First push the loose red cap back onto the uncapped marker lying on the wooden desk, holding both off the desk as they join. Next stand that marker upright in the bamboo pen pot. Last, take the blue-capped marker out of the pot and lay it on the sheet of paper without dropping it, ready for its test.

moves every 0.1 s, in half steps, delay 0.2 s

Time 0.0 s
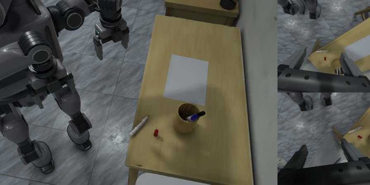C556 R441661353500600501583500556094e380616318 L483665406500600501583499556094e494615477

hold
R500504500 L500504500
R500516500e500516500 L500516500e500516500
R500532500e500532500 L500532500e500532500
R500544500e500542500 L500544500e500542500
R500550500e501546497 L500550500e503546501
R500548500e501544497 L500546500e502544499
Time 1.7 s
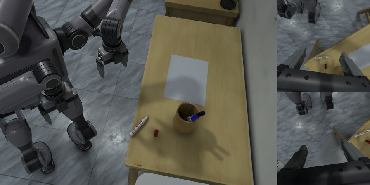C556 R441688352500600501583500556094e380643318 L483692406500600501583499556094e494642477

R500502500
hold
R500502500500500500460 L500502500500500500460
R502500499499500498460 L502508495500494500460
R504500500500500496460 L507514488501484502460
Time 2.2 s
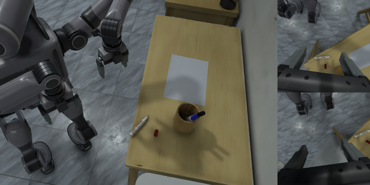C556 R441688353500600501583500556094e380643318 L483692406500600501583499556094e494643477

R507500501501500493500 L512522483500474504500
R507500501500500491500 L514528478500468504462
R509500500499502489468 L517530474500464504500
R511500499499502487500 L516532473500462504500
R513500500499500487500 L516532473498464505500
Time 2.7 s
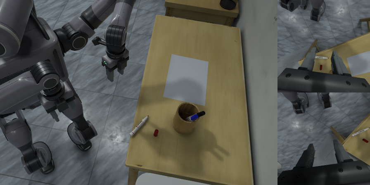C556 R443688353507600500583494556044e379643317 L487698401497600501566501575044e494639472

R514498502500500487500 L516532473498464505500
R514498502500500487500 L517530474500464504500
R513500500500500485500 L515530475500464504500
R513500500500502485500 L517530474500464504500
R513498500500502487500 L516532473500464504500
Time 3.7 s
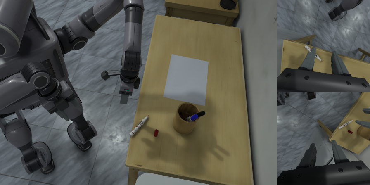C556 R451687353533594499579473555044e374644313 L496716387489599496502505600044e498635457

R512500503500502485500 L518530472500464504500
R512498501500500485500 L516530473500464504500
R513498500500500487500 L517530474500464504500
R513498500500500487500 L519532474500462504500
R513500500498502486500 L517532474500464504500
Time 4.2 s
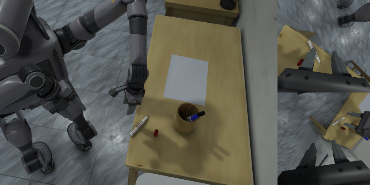C556 R454687353545589498575463554044e373644312 L501725379487599492467503594044e501636447

R513498500498502486500 L517530474500464504500
R512498501500500487500 L519530474500464504500e515522475
R509498500501500488500 L517532474500464504500
R507498501500500491500 L517532474498464505500
R507498501499500494500 L516524477500470504500e509514481
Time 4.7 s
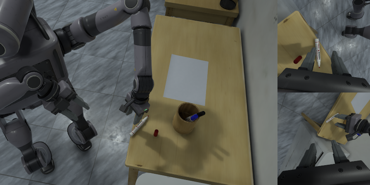C556 R458686353556583497571454554044e371645311 L505734372486598487436501577044e504639439

R506500499499500494500 L511520482499476503500e512522488
L507512490498486501500e508516498
hold
L500500500500500500500
L500500500
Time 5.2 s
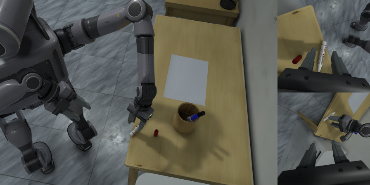C556 R459686353559580497569451554044e371646310 L508738368487598484423500564044e506643436

L500500500500500500492
L500512500
L500530500500502500500
L500544500
L499548498
L499544498
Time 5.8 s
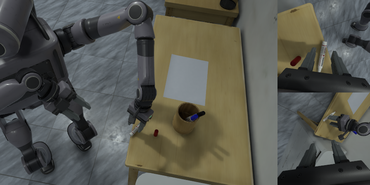C556 R459686353559580497569451554044e371646310 L508744368486598484424500565036e507646434

L498536496
L498522496
L499508498
hold
L500500500500500500464
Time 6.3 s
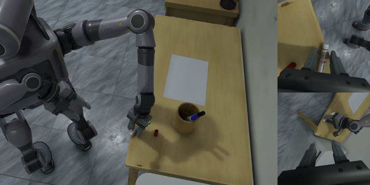C556 R459686353559580497569451554044e371646310 L508752368486598484424500565036e508649430

hold
hold
hold
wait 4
R509500500500500496500e502494504 L498476501
R520500500500502491500 L498448501501500502500
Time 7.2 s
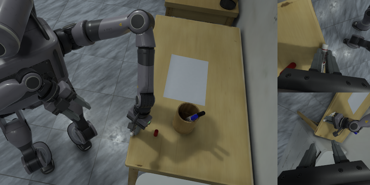C556 R459686353559580497569451554044e371646310 L507752368486598484424500565016e508649430

R528502503500502485500 L497426493497498508500
R536504501500500482500 L496418482494494516500
R542504500500500480500 L494420474491490524500
R544504499499502478500 L495426469489488529500
R544504499499502478500 L494430468489486529500
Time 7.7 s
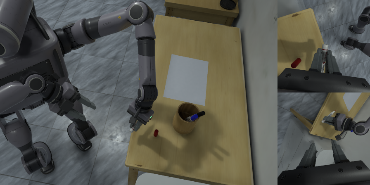C556 R466687353569573496563444554044e373647311 L507735365479596480422496562016e507646438

R544502499501502478500 L494432468489486529500
R543502498500502476500 L494432468488486530500
R542502500498500477500 L494432468488486530500
R542502500499500478500 L496428467489486529500
R541502498501502478500 L496430467489488529500
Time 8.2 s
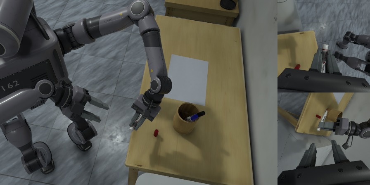C556 R478688353582556494550432554044e378653311 L505716356457584466417479552016e509648441

R542502500501502478500 L496430467488488530500
R542500500499502478500 L496430469487486528500
R539500499499502478500 L497428470489486527500
R532502498500502480500 L497432470490488527500
R524502500500500487500 L497446475491490524500
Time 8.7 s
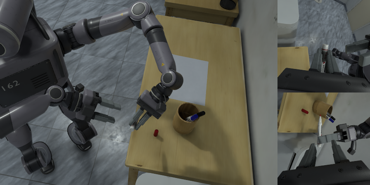C556 R490688353592539493536424554044e385663313 L504697347442565451419462545016e509649440

R517500499500500491500 L499462483492492517500
R509500500 L500478491495496509500
R503500501499500498500 L500494496499498503500
R500500500 L499500498
hold
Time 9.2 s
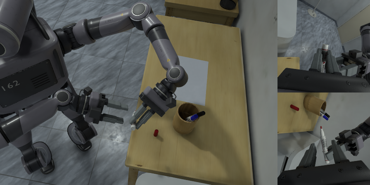C556 R495689352595530492529421554044e387667313 L503686342437552443423452541016e509650439

R501500497500500500492
R513500490
R527502483502502499500
R534506484
R535506486
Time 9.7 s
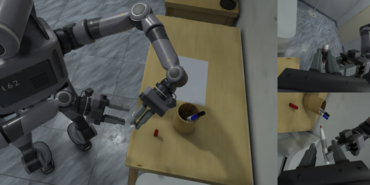C556 R498689350595529492529421553044e388668314 L503686341437552443422452541016e509650439

R533508491
R529508495
R515504500
hold
hold
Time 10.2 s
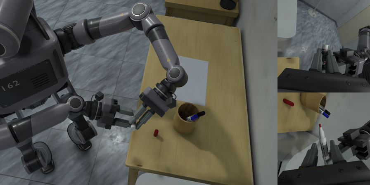C556 R506691348595529492529420553036e392670318 L503686341437552443422452541016e509650439

R500500500500500500464
hold
hold
hold
hold
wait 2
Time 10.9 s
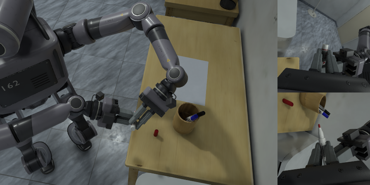C556 R506690348595529492529420553015e392670318 L503686341437552443423452541016e509650439

hold
L501498502500500500529
hold
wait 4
L511494508
L527478525
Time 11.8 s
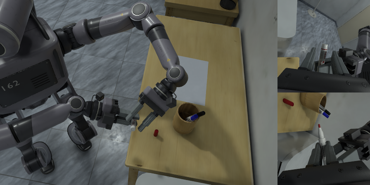C556 R506691348595529492529420553015e392670318 L503686342437552443423452541045e509650439

L537476536500506496500
L535492537498516486500
R500502496504500500500 L527510529497524479500
R498504492512502503500 L516524519498528477500
R499508487520502506500 L510532511497530475500
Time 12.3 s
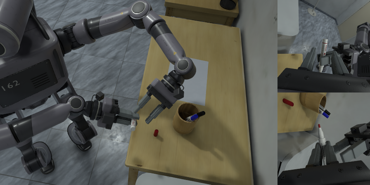C556 R506691348595529492529420553015e392670318 L511682349437556447423458548045e509650440

R497510484526502508500 L507534510495530476500
R495510480529502511500e489492490 L507536510497528475500
R497510479530504512500e490486493 L507534510497528475500
R496510482529504511500 L507534510497528475500
R496510482531502510500 L510534511498530477500
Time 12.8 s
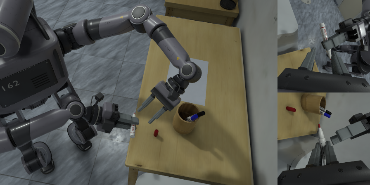C556 R505693344593537497536413533015e390669316 L514691353439570463432476569045e509650434

R495510480531502510500 L510534511498530477500
R497510479531502510500 L509534509497528475500
R496510482532502512500 L510534511497528475500
R496510482532504512500 L510532511495528476500
R496510482529504511500 L511532508495528476500
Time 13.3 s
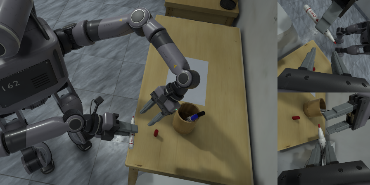C556 R504695339589545507545411505015e387670313 L516700356448582478451492587045e509650430

R496510482529502511500 L511532510497528475500
R496508482531502510500 L511532510497528475500
R496508482531504510500 L511532508497528475500
R496510482532504512500 L511532508497528475500
R496510482532502512500 L512530507497528475500
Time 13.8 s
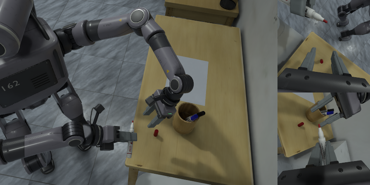C556 R503698334585550519553418477015e386676312 L519709359463592488477503597045e508649430

R496508482531502510500 L512530507498528477500
R496508482529504511500 L512532507498528477500
R496508482529504511500 L512532507495528476500
R497508484531504510500 L512530507495528476500e505506515
R495508485531504510500 L512530507497528475500
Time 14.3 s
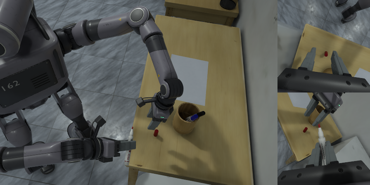C556 R502700329580551531559435453015e387682313 L523718361483598493506508600045e508648432

R496508482531502510500 L512530507497528475500
R495508480531502510500 L512530507497528475500
R496506482529504511500 L514530507497528475500
R498506486527502510500 L513528505495528476500
R498504490521502508500 L512528507496528478500
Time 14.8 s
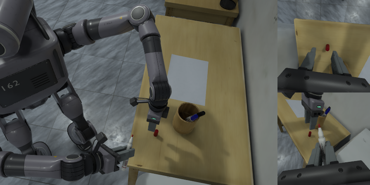C556 R501702324577547544563457435015e389686315 L526726363504600492535506593045e509649435

R497504495513502505500 L510534507498524481500
L505542502499514487500
L503538501499506494500
hold
R500498500 L500502500
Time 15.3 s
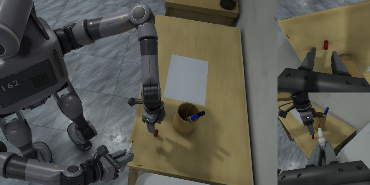C556 R500702322576544549564469429015e391686316 L528736364519597488554500584045e510651436

hold
hold
L507518501500500500492
L514536502
L515544500500498500500
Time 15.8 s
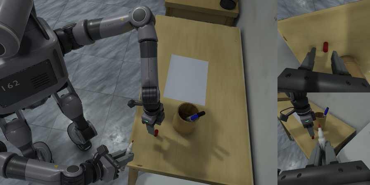C556 R500702322576544549564469429015e391686316 L529737364519597487555500584045e510651435

L512542497
L509538496
L507534497
L505520497
hold
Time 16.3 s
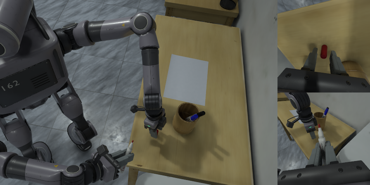C556 R500702322576544549564469429015e391686316 L532748364519597488554500584037e511656431

hold
L500498500500500500464
hold
L500500500
hold
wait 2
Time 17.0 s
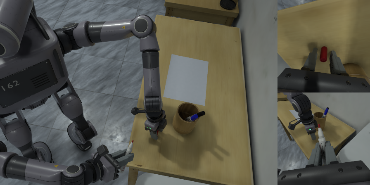C556 R500702322576544549564469429015e391686316 L532750364519597488554500584018e511656430

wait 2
L498470501
L497440499498502501500
L489416490492506502500e494478540
L477404480485508505500
L468402469476510509500
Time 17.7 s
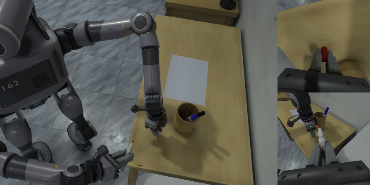C556 R500702322576544549564469429015e391686316 L532741363519597486555502583017e510653435

L462402461469514510500
L461406459468514511500
L459404460468514511500
L459404460466514512500
L459406460466516512500
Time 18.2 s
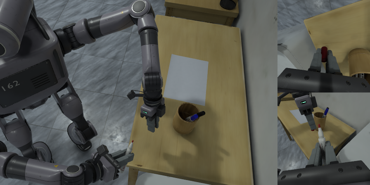C556 R500702322576544549564469429015e391686316 L522715353508591460563527573017e509650447

L459404460467516509500
L460406461467514509500
L460420461471512509500
L466444461476510509500e505506491
L474484464486506507500e506506484
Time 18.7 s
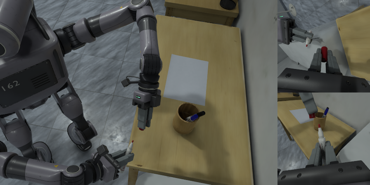C556 R500702322576544549564469429015e391686316 L511689342492574433567553551017e508650451

L485516472e504502480
L492518484
hold
L498502501
hold
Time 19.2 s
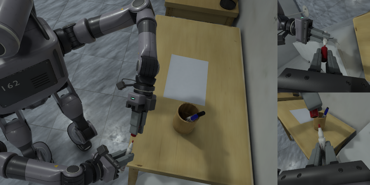C556 R500702322576544549563469429015e391686316 L506686335487568427567560544017e509651447

L502500499
L504504494498500501500
L504510485495502504500
L500522480491504509500
L494530478489504510500
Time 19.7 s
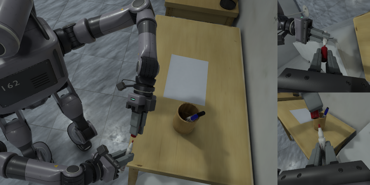C556 R500702322576544549563469429015e391686316 L506687334487567427567561543017e510651446

L495526485487504510500
L498518490488504512500
L499512494493502508500
L500508496
L497504495500500500500
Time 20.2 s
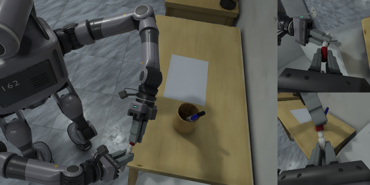C556 R500702322576544548563469429015e391686317 L505694329477557421562571534017e512658445

L495500494
L493498494
L490496493
L493496494503500496500
L494498496504498494500
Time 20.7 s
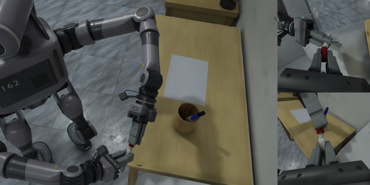C556 R500702322576544549563469429015e390686316 L504694328477557421562571534017e512657444

L496500497507498492500
L497502499511498490500
L499504498513496490500
L499504498510494489500
L499502498506496493500
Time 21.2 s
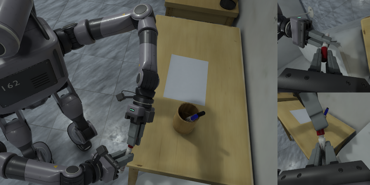C556 R500702322576544549563469429015e391686316 L504694328484565425566563541017e510651441

L500502500
hold
hold
L497506495
L495514489
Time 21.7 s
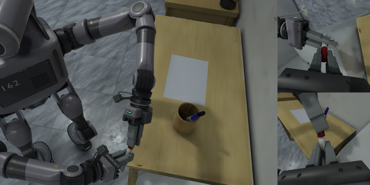C556 R500702322576544549564469429015e391686316 L504695328488568428567559544017e509649440

L494516487
L494518487
L492520488
L492520488
hold
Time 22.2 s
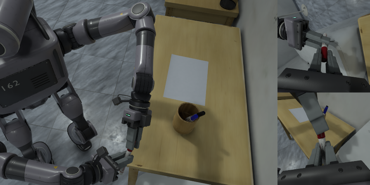C556 R500704320576545547563469429015e390687316 L503697325488567427567559544017e509649437

hold
L499504503
L502494510
L503490512
L504488509
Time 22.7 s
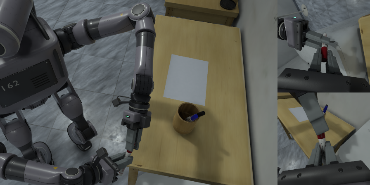C556 R500703321575545548563469429015e390686316 L503697326488568427567559544017e509649438

L503492505
hold
hold
R498504496500500500531
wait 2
L501496502
